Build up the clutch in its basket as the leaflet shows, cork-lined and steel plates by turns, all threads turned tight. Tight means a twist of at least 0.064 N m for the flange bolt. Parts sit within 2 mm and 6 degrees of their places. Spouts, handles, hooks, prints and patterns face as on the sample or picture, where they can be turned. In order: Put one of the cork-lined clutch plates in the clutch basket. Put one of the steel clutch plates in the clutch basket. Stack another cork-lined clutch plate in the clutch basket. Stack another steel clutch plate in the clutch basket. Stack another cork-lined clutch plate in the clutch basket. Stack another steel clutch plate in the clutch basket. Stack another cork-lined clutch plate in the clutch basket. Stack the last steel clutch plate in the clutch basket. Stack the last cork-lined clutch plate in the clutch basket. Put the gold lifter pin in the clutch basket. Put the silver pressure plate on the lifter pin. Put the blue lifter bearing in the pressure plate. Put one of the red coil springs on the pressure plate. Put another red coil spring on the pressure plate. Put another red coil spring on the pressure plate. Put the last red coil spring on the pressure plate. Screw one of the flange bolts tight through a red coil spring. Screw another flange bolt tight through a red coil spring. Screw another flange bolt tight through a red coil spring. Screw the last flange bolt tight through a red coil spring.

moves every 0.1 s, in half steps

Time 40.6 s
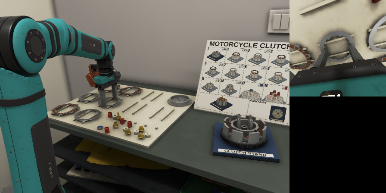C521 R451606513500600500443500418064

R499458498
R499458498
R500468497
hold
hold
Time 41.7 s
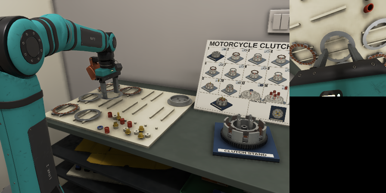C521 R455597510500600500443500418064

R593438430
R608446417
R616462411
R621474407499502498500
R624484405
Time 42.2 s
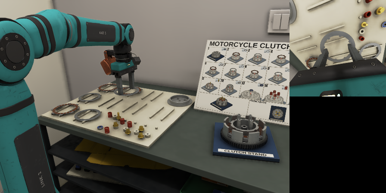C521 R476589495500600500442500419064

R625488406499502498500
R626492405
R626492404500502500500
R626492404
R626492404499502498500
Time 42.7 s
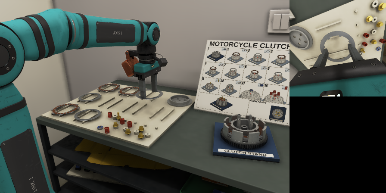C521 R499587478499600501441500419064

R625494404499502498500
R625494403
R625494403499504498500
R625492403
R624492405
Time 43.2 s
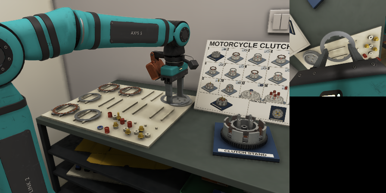C521 R523586460499600501440500420064

R624492406499502498500
R624492406
R626494404499502498500
R625492404
R625492404499502498500
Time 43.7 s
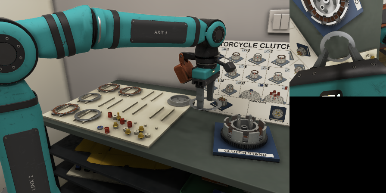C521 R547585443499600501439500421064

R625494406499502498500
R621494408
R608500418499502498500
R590506430
R561514452
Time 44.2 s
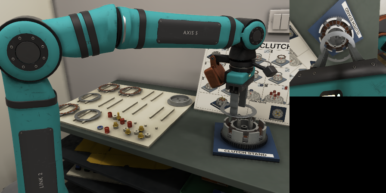C521 R568585427500600501438500422064

R536522471
R516518488
hold
hold
hold
hold
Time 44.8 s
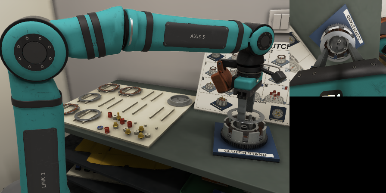C521 R571588425500600500438500422064

R499500498
R499502498
R499506498
R497510500
R496512498
R496512498
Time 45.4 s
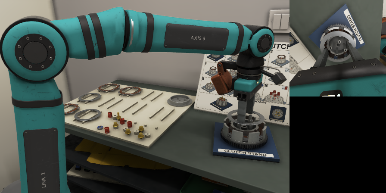C521 R571590425500600500438500422064

R497512500
R497510500
R497512500
R497512500
R499512498
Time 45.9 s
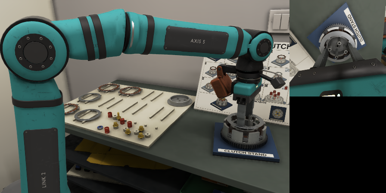C521 R571593425500600500438500422064

R499512498
R499510498
R496510498
R497508500
hold
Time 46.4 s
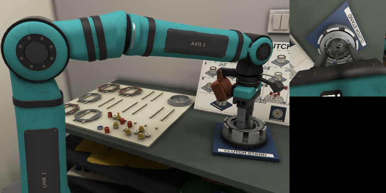C521 R571595425500600500438500422064

hold
hold
R499498498500500500495
hold
hold
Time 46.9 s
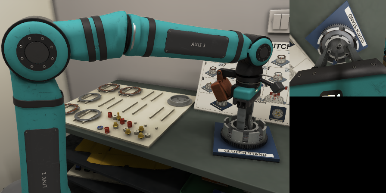C521 R571595425500600500438500422059

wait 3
R496480498
R497462500
R491436505
R482422516
R459436545
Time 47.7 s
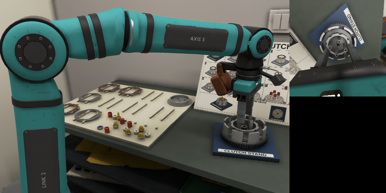C521 R570589425500600500438500422059

R436460574500498500495
R416486600
R406500613500496500500
R400506619
R397508621502496499500
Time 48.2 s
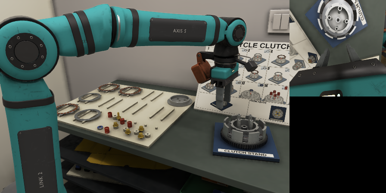C521 R557585443500600499439500421054

R397508622
R397510622502496499500
R398512623
R396512624501496502500
R396510625501496502500
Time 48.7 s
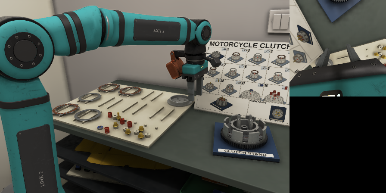C521 R538587466501600499441500420054

R396510625
R397510623501496502500
R397510624
R397510624501496502500
R397510625
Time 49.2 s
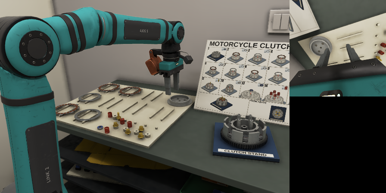C521 R519589489501600499442500418054

R397510624503496500500
R396512624
R396510623503496501500
R396510625
R397512626500496500500
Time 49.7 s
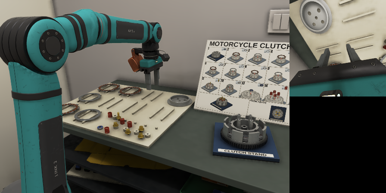C521 R500591513501600500444500417054

R398512624
R398514624500496500500
R400516621501496502500
R408528611
R421540594
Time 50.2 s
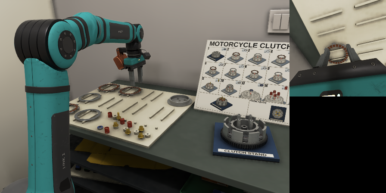C521 R481594536501600499446500416054

R441540571503498501500
R461536546
R478522526
hold
hold
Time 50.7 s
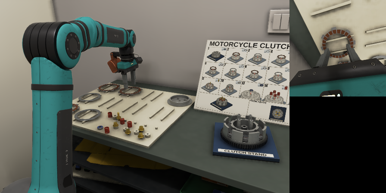C521 R473601546501600500447500415054

R499498498
hold
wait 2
R501504497
R501512497
R501522497
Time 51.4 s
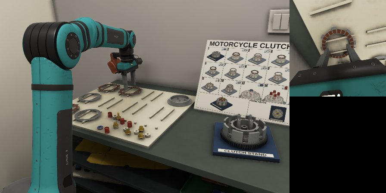C521 R473602546500600500447501415054

R501528497
R501526497
R501522497
hold
R499506498500500500514
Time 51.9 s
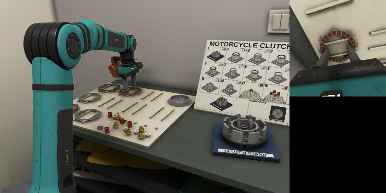C521 R473607546500600500447501415057

R499502498
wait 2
R499498498
R499484498
R499470498
R501458497
R501454497
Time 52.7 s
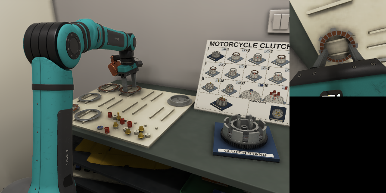C521 R473604546500600500447500415065

R501466497
hold
R499490498
hold
hold
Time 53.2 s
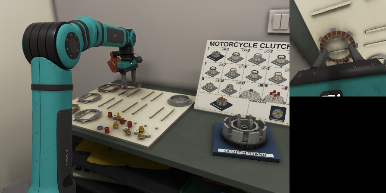C521 R473600546500600500447500415065

hold
R509486487500498500500
R519474474
R541452448500496500500
R560438425500494500500
R579438402500492500500
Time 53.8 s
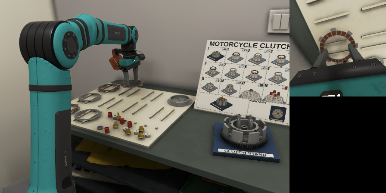C521 R478595540500600500448500414065

R589446388500492500500
R596464379500492500500
R599476374500492500500
R601486373499490498500
R601490372499490498500
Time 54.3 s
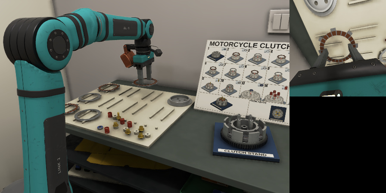C521 R495588519500600501453501412065

R602490371499490498500
R601492372497492499500
R600492373497492499500
R600492372497492499500
R601492371500492500500
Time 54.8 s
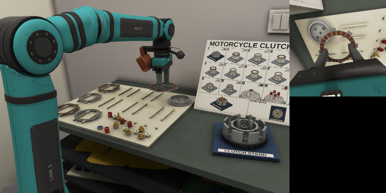C521 R514587495500600500459500409065

R601492370500492500500
R601492372500492500500
R600492372499490498500
R600492372499490498500
R601494371499490498500
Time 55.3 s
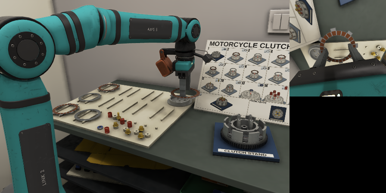C521 R534585471500600501464501407065

R601492371497492499500
R602492373497492499500
R601492373497492499500
R602492374499492498500
R601494374499492498500
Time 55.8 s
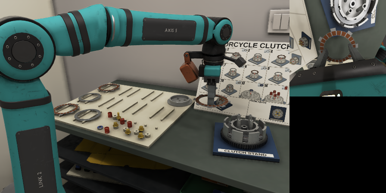C521 R553584447500600501469501405065

R599494376499492498500
R589498387497492499500
R575502402498494499500
R551514431
R530520459
